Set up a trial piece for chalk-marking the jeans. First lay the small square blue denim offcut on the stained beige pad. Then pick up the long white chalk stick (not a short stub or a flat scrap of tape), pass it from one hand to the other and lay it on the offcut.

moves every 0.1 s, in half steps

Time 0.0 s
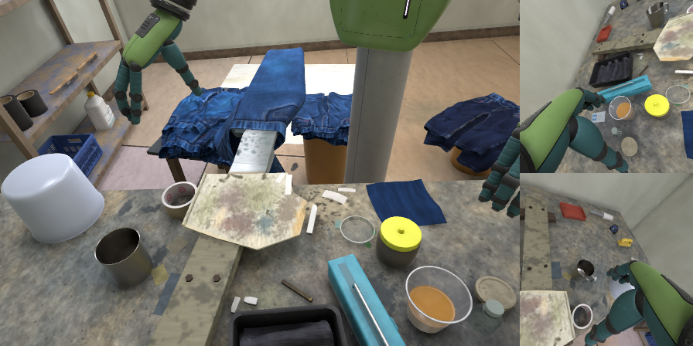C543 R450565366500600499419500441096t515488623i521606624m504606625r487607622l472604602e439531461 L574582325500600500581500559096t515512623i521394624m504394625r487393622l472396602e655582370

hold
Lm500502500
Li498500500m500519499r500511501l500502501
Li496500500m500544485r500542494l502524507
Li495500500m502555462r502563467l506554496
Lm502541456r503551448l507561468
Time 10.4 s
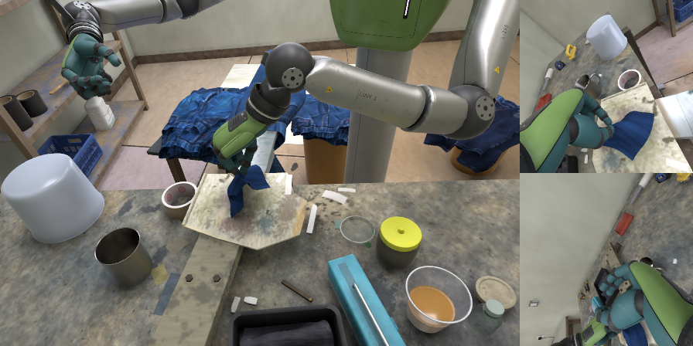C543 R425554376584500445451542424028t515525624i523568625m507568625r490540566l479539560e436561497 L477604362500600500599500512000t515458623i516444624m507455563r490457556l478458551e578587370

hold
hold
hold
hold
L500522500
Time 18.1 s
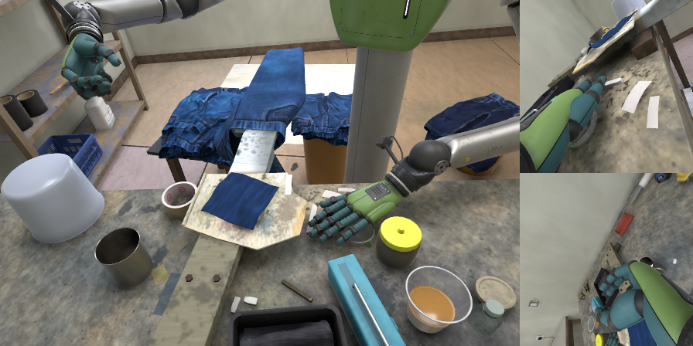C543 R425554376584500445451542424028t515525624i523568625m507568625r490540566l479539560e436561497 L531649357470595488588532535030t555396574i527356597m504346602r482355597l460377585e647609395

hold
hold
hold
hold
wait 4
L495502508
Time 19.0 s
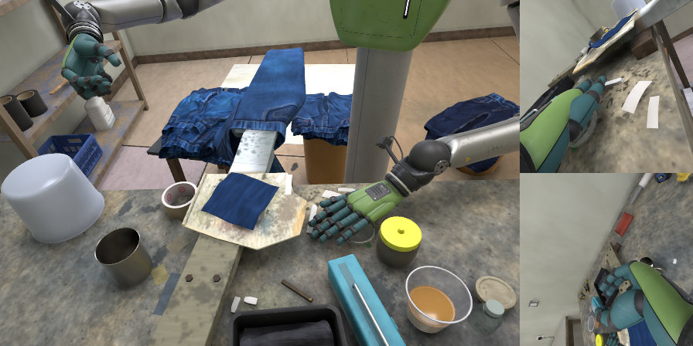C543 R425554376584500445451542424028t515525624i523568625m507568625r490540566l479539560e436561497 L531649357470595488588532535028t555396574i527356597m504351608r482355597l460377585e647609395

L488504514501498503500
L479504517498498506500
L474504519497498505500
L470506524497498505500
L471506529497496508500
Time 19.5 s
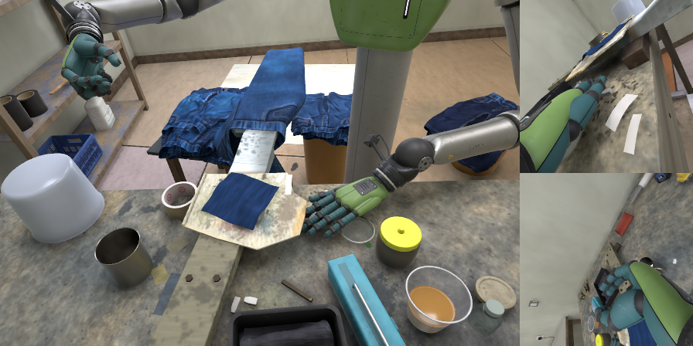C543 R425554376584500445451542424028t515525624i523568625m507568625r490540566l479539560e436561497 L524651362466593485586537536028t555396574i527356597m504351608r482355597l460377585e643614401

L476506532497496508500
L483506537497496508500
L495504537496498507500
L504506538496498507500
L509504530498498506500
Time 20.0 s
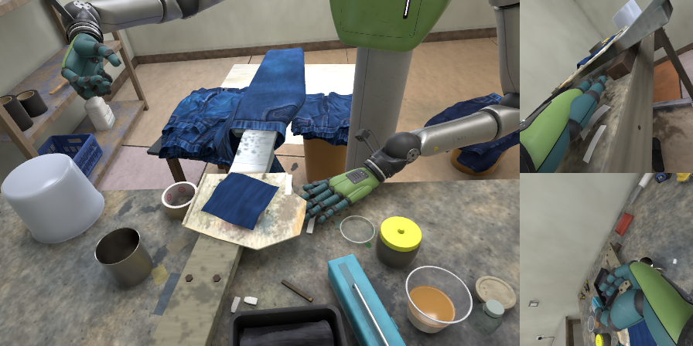C543 R425554376584500445451542424028t515525624i523568625m507568625r490540566l479539560e436561497 L522652372460590482582544538028t555396574i527356597m504351608r482355597l460377585e641619415

L512502522499498504500
L511490512
L510478507
L522476510
L540480519
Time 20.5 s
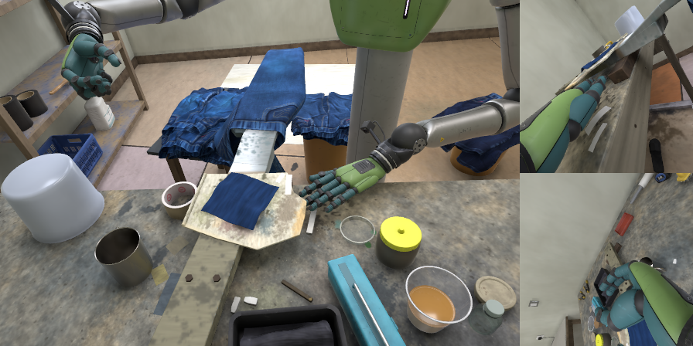C543 R425554376584500445451542424028t515525624i523568625m507568625r490540566l479539560e436561497 L527648376459589481581545538028t555396574i527356597m504351608r482355597l460377585e645618419

L550476523
L548466522
L530446512
L511430505
L501432498
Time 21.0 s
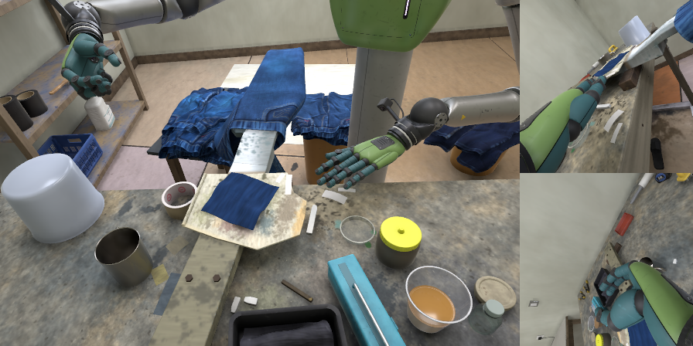C543 R425554376584500445451542424028t515525624i523568625m507568625r490540566l479539560e436561497 L535634380459589481581545538028t555396574i527356597m504351608r482355597l460377585e655614421

L500444500
L500468500
hold
hold
hold
hold
L500500500
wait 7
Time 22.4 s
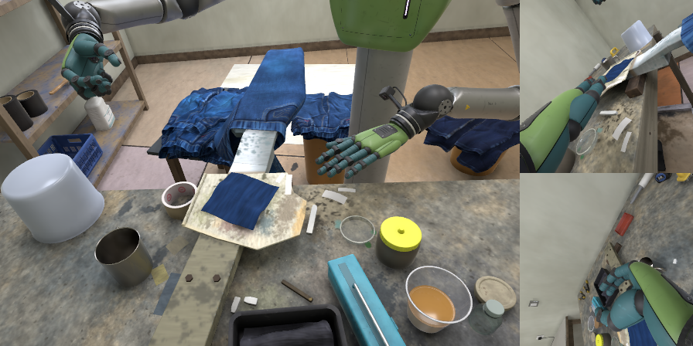C543 R425554376584500445451542424028t515525624i523568625m507568625r490540566l479539560e436561497 L535629380459589481581545538028t555396574i527356597m504351608r482355597l460377585e654614418

L501504477507502490500
L501510451516504479500
L503514430520508473500
L502518427522510469500
L499530435522506474500
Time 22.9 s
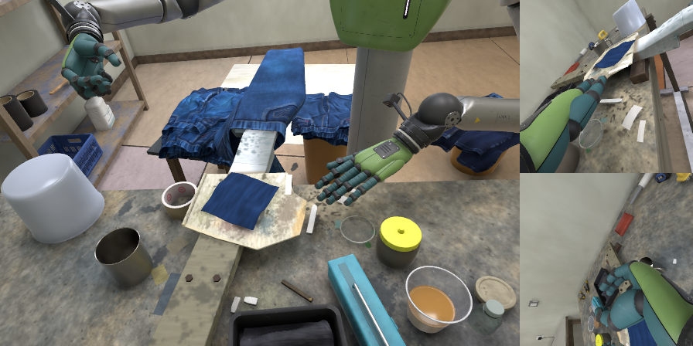C543 R425554377584500445451542424028t515525624i523568625m507568625r490540566l479539560e436561497 L536632367477597496589523538028t555396574i527356597m504351608r482355597l460377585e649609397

L494542451518504480500
L491546470512502486500
L490542482505502492500
L494536491
L497528498500500500500
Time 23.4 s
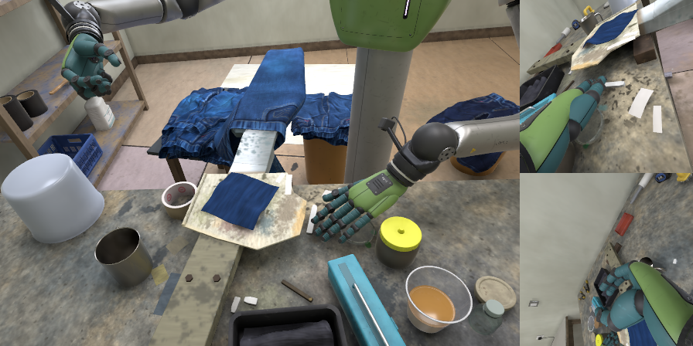C543 R425554376584500445451542424028t515525624i523568625m507568625r490540566l479539560e436561497 L535643359488599506592509538028t555396574i527356597m504351608r482355597l460377585e643608389

L492516505
L485506509
L477502514499500502500
L474502519
L473502523499500502500m500498498
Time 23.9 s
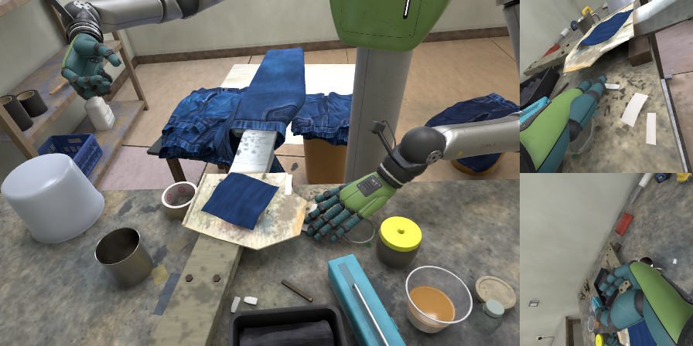C543 R425554376584500445451542424028t515525624i523568625m507568625r490540566l479539560e436561497 L530645362487599506592510538028t555396574i527356597m504351608r482355597l460377585e639611391

L473502527498500503500m499497497
L478502534
L488502537501498503500m500501500
L498500537499498504500m501501502
L506502535
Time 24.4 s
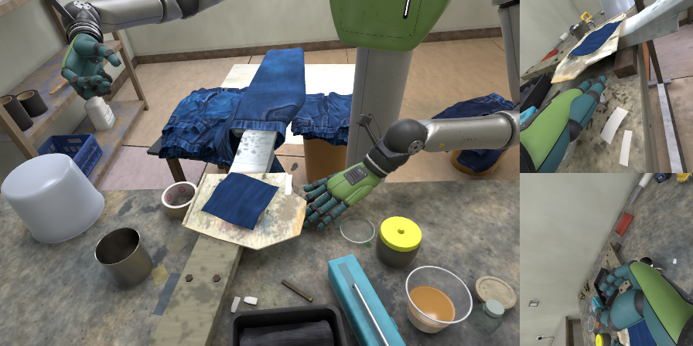C543 R425554376584500445451542424028t515525624i523568625m507568625r490540566l479539560e436561497 L525646371484599505591513539028t555396574i527356597m504351608r482355597l460377585e636614397

L512502529
L515500521499500502500m500503503
L512488510m500505504
L512478503
L523476508m500503502
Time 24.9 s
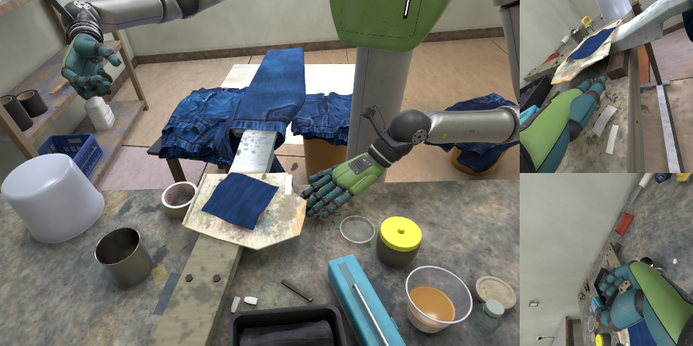C543 R425554376584500445451542424028t515525624i523568625m507568625r490540566l479539560e436561497 L529644376483598504591514539025t555396574i527356597m504356611r482355597l460377585e640614400

L540480516m500504503
L549476520498500499500m500504503
L550466518497500498500m500504503
L531446511493500496500m500503502
L511432502491500496500
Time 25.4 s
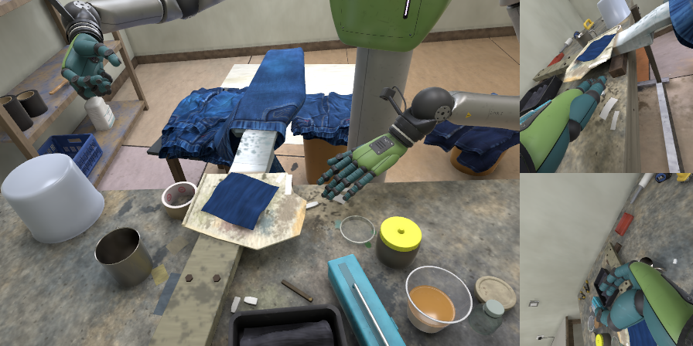C543 R425554377584500445451542424028t515525624i523568625m507568625r490540566l479539560e436561497 L540634380484599501591514538023t555396574i527356597m504361615r482355597l460377585e650611400

L500434500491500496500m500502501
L500446500491500496500m500502501
L500468500495500497500
Lm500502501
hold
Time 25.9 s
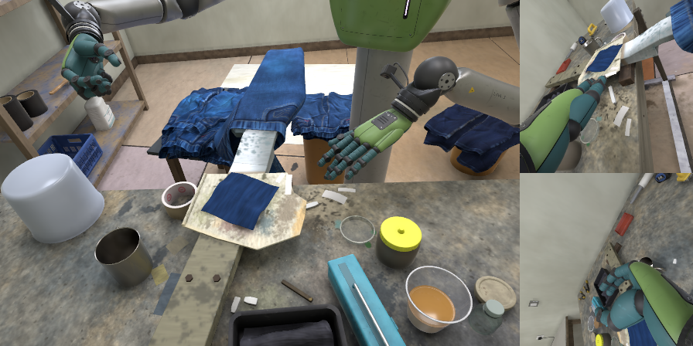C543 R425554376584500445451542424028t515525624i523568625m507568625r490540566l479539560e436561497 L540623380487599495592514537021t555396574i527356597m504364617r482355597l460377585e647610396

Lm500502501
hold
Lt511508505i498505506m500509504r500502502
Lt523533521i494516516m499539508r501522517l500508507
Lt514562538i491526521m500574489r504574519l506541519
Lt479585545i491532520m502577462r507598483l515575501
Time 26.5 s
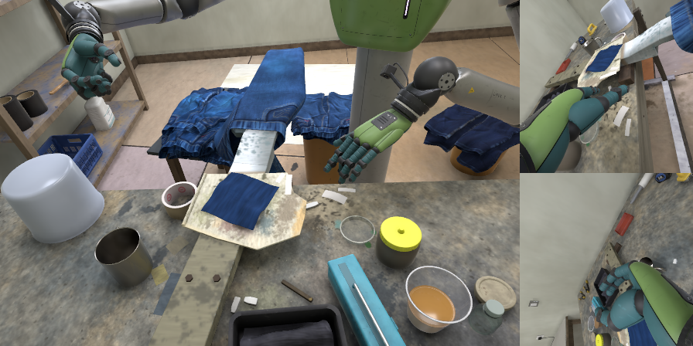C543 R425554376584500445451542424028t515525624i523568625m507568625r490540566l479539560e436561497 L540623380487599495592514537023t576439603i519376615m504426618r484407620l465404601e647610396

Lt441585529m503548454r507576454l517570471
Lt450556512r503531452l506541461
Lt467529499r501504477l506510472
Lt488511497m500501494r500500492l504500489
Lt493504499m500500496l502500495
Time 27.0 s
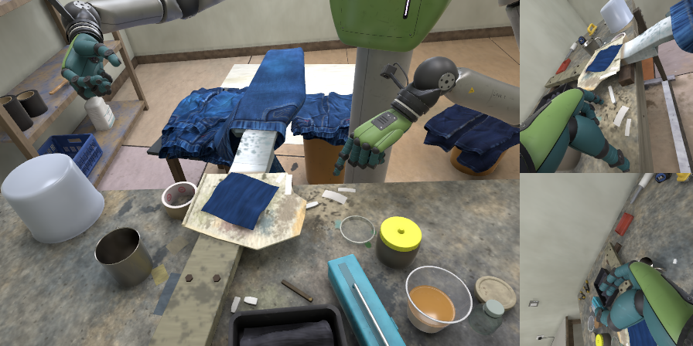C543 R425554376584500445451542424028t515525624i523568625m507568625r490540566l479539560e436561497 L540623380487599495592514537072t517512623i515394623m506457576r490460567l478461561e647610396

L497500498500496500500t497494501i500512502l501500498
L491500496502486501500t499488501i500518499
L486498496504474501500t500486501i500517495
L483498494504462501500i500513487
L477498492506456502500i501512485
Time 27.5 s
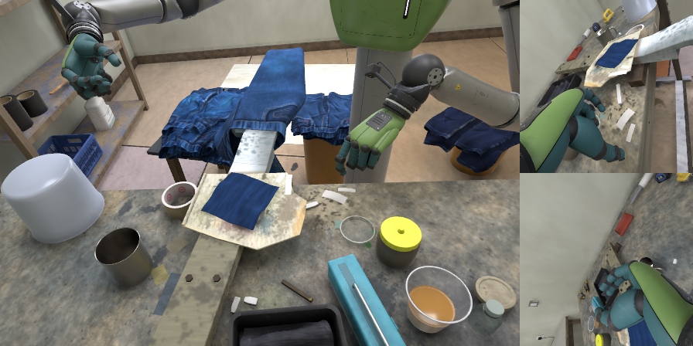C543 R425554376584500445451542424028t515525624i523568625m507568625r490540566l479539560e436561497 L536623378487599495581513557044t516496625i515418615m506457575r490460566l479461560e640615401

L474498493506452502500t500499497i501511489
L472498491506448502500t500495493i501510495
L473498490505446503500t500489485
L473498490505448503500t500489484i500505500e425516530
L472498491506448502500t500491488i500504500e430506505
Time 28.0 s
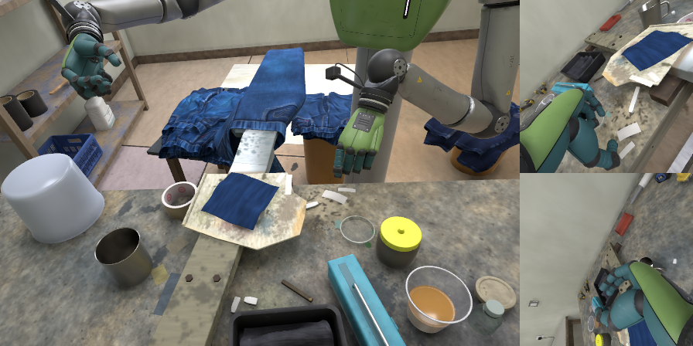C543 R425554377584500445451542424028t515525624i523568625m507568625r490540566l479539560e436561497 L529622375487599495544510589026t516484609i517430607m506457575r490460566l479461560e620622412

L472498491506448502500t501491495e428502504
L473498490508448503500t501490498i500502500e423502519
L474498493508450503500t500499499i500502499m500500499l500500499e421498525
L473498490506450502500t500503500i500501500e424494517
L475498491506452502500t501499500e437488495
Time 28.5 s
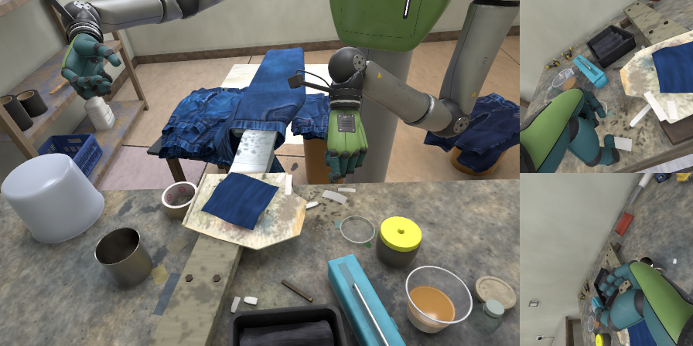C543 R425554376584500445451542424028t515525624i523568625m507568625r490540566l479539560e436561497 L522622373487599496497504600019t516479606i517433607m506457574r490460566l478461559e599622416

L478498493506458502500e452482471
L483500494504464501500t501495500l501500500e460484474
L484498495504470501500t499499500i500502500e459490504
L489498495502480501500t500496499i501505498m500500498r500499498l501499498e465494525
L494500498t500499500i500499500m500500501r501500500l500500501
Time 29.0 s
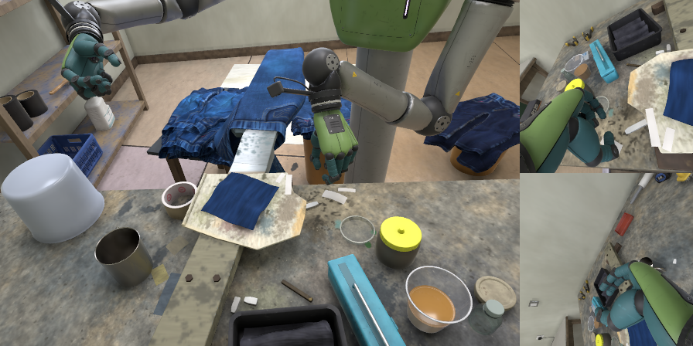C543 R425554377584500445451542424028t515525624i523568625m507568625r490540566l479539560e436561497 L518622371487599496469500595012t517473606i518436607m506457573r490460565l479461558e587619414

L500502500500498500500m500500501l500500501
Lr500500501
hold
L495508497
L487524494e506498483
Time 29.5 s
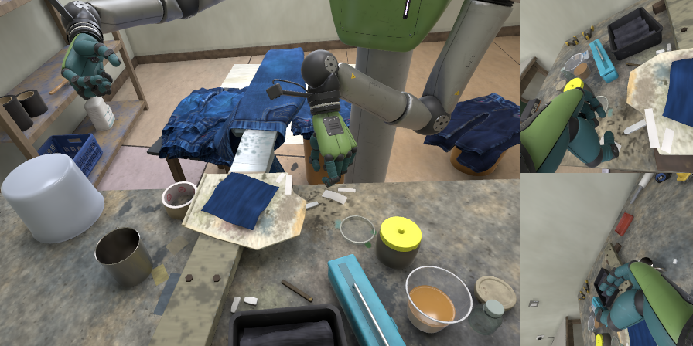C543 R425554376584500445451542424028t515525624i523568625m507568625r490540566l479539560e436561497 L517624371487599496469500595014t517473606i517433607m506457574r490460566l479461560e587619415

L480540490e512496467
L480552487e515494459
L480554490e513494461
L486550493e513496473
L491544496e510500492
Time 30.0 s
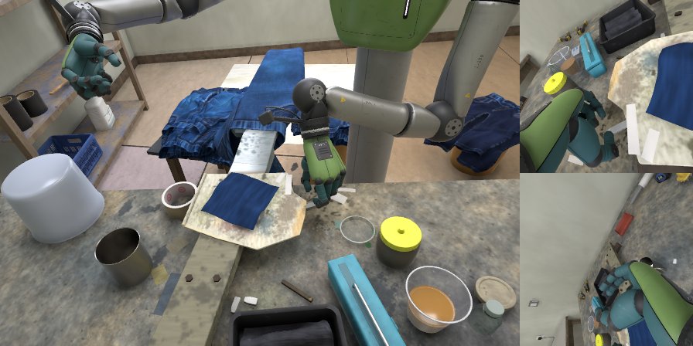C543 R425554376584500445451542424028t515525624i523568625m507568625r490540566l479539560e436561497 L512637368487599496469500595014t517473606i517433607m506457574r490460566l479461560e590617406

L494540498
L496534499
L497526498
L498516499
hold
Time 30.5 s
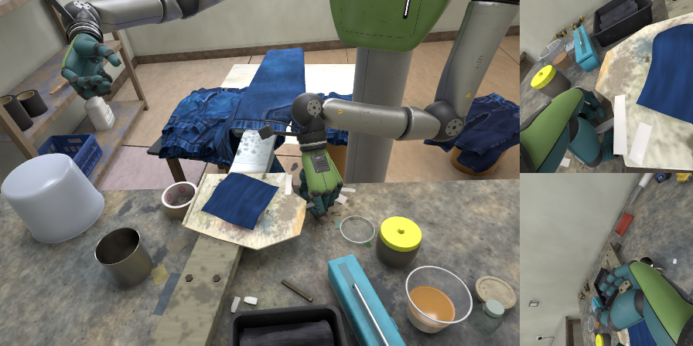C543 R425554376584500445451542424028t515525624i523568625m507568625r490540566l479539560e436561497 L511644368487599496469500595014t517473606i517433607m506457574r490460566l479461560e591618407

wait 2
L500504500
L499506502
hold
L500504500
hold
Lt500500501
Lt500498501i500503501
Lt500496501i500505501
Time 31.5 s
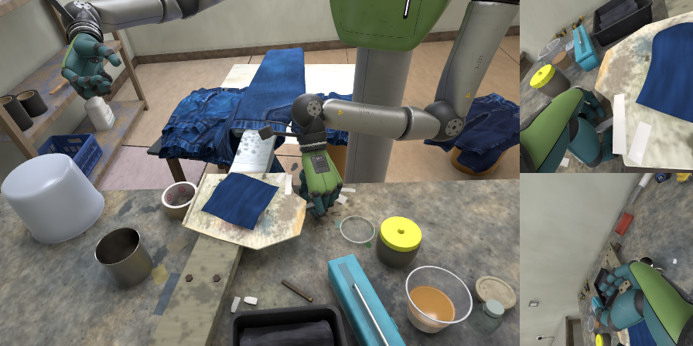C543 R425554377584500445451542424028t515525624i523568625m507568625r490540566l479539560e436561497 L511644368486599496469500595013t517473606i517433608m506457574r490460566l479461560e591618407

hold
Lt501496500i501505500
Li501505500
Lt500498500i501505500
Lt500498500i501505500
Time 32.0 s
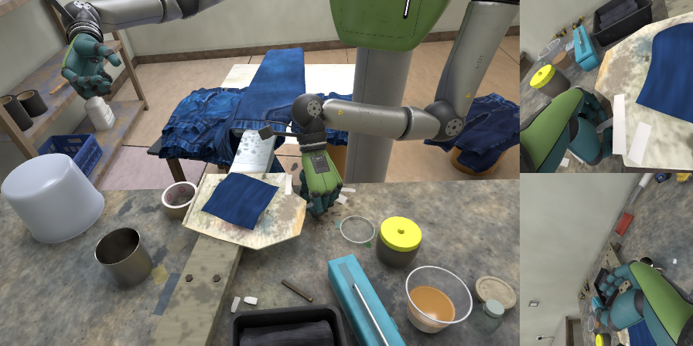C543 R425554377584500445451542424028t515525624i523568625m507568625r490540566l479539560e436561497 L511644368486599496469500595005t518468606i519441608m506457574r490460566l479461560e591618407

Lt499497500i500505500
Lt500499500i499500500
Lt500498498i500503498m500500499r500500499l500500499
Lt501494497i501506496m500500497r500500497l500500497
Lt501491496i502509495l501500497
